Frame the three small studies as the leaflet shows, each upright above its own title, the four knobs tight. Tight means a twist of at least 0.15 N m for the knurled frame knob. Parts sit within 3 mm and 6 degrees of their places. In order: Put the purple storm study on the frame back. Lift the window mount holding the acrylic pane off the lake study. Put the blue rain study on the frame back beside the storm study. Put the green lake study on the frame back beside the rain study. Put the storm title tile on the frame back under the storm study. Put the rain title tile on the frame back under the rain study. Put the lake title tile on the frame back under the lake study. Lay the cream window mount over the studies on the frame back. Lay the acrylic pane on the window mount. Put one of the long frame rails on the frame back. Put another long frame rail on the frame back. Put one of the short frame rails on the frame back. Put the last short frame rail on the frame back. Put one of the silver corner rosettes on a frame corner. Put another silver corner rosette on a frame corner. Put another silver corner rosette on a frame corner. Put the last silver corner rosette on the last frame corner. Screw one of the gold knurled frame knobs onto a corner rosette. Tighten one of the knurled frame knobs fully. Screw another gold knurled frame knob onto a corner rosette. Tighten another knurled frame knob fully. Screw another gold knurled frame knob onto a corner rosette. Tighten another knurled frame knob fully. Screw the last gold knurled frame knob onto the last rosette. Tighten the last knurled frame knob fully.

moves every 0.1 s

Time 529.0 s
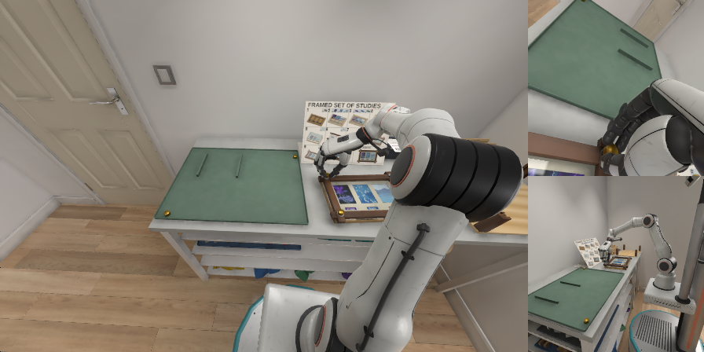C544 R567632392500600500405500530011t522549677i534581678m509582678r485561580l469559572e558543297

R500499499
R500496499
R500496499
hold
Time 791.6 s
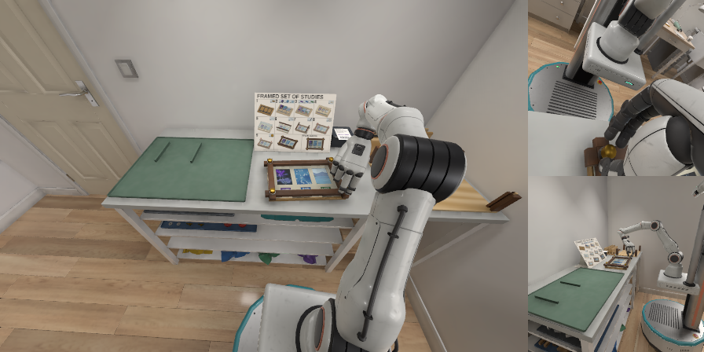C544 R581632373499600502456501410025t522543676i533590678m509590678r486558593l469556583e558550309

R499500500499448499500t500499500
R499499500499446499500l501499501
R500498499499445498500
R500498500499445498500
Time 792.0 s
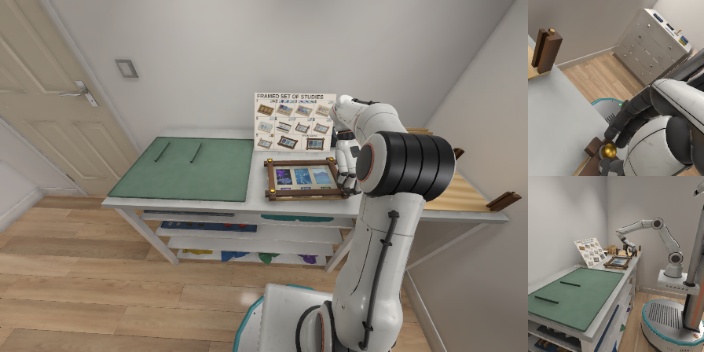C544 R581633373499600501524501403026t522542676i533590678m509590678r486558594l470556584e548545304

R499498500499446499500
R499498500500446499500
R499498499500445499500
R499497499500446500500
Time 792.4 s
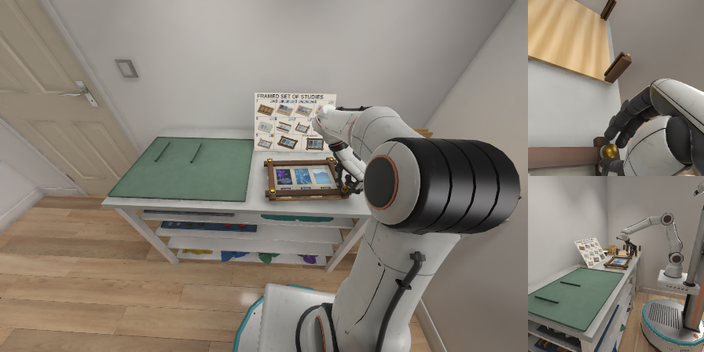C544 R581633374499600500587500451026t522542676i533590678m509590678r486558594l470555584e542536285

R499498499501447500500
R499498499502448500500
R499498498502451500500
R499498498501454500500
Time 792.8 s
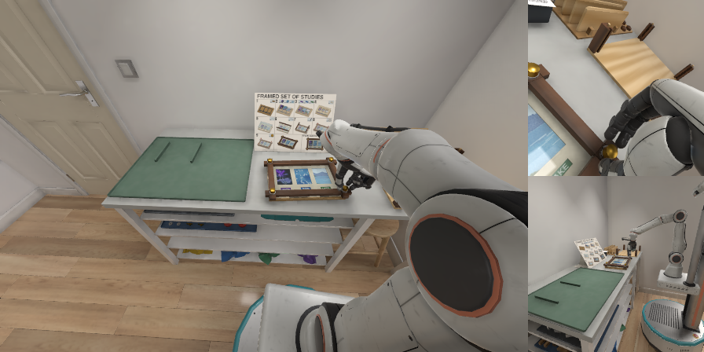C544 R581633374500600499596501528026t522542676i533590678m509590678r486558594l470555584e541532262

R500499498502462500500
R501498499502472500500
R500498499502478501500
R500498499501480501500
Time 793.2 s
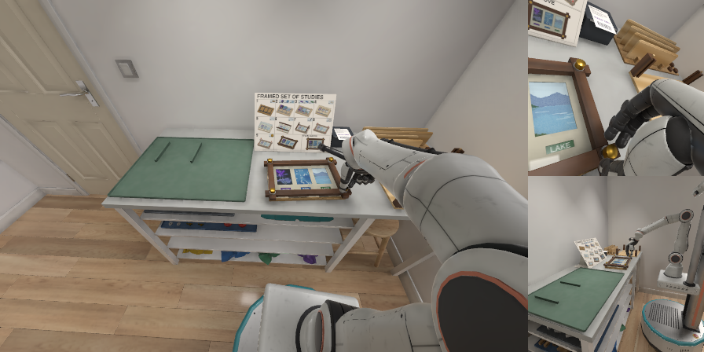C544 R581633374500600499567501575026t522542676i533590678m509590678r486558594l470555584e539532253

R501499499501480500500
R501499499501480500500
R501499499501481501500
R501499500501482501500
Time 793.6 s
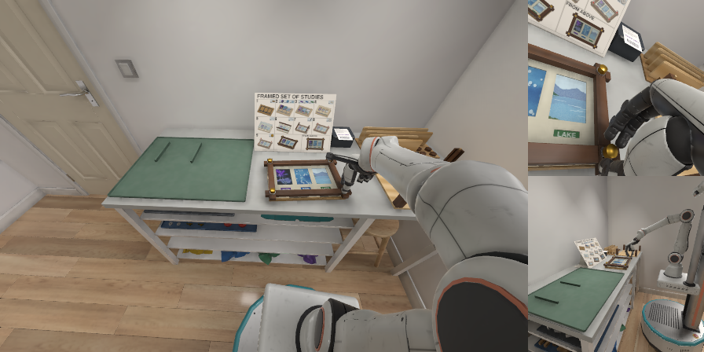C544 R581633373501600499544501590026t522542676i533590678m509590678r486558594l470555584e538532252

R501499500501482501500
R501499500501482501500
R501499499501482501500
R501500499500480501500
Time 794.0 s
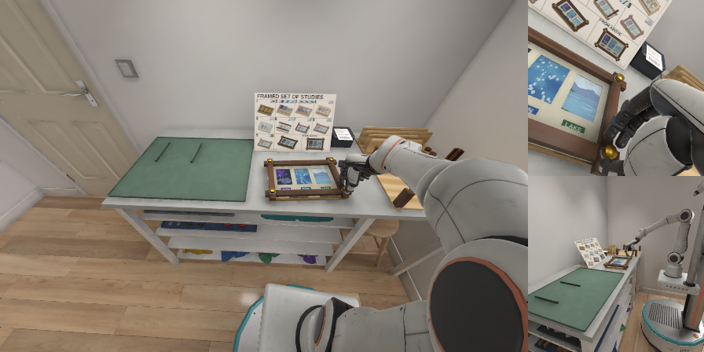C544 R581632373501600500518500598026t522542676i533590678m509590678r486558594l470555584e538532254

R501500500500478501500
R501499501501477501500
R500500500501476502500
R500500500500474502500
